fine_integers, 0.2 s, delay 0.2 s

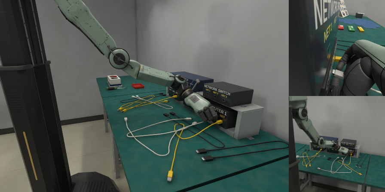R 786 -103 839, 54 -7 -84, 7 -99 13, 9, tips 23 36 129, 24 77 131, 8 52 89, -13 48 79. Base. Camera 392 -838 1211, 6 95 -30, 100 -7 -2
78582,-10282,83913,29169,1545,8416,915,2261,3618,12855,2375,7657,13090,809,5229,8919,-1339,4819,7934,0,0,0

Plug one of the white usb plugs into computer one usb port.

76335,-11212,83950,30080,2488,6859,885,2198,3598,12898,2370,7602,13048,808,5258,8908,-1342,4845,7927,11,0,2
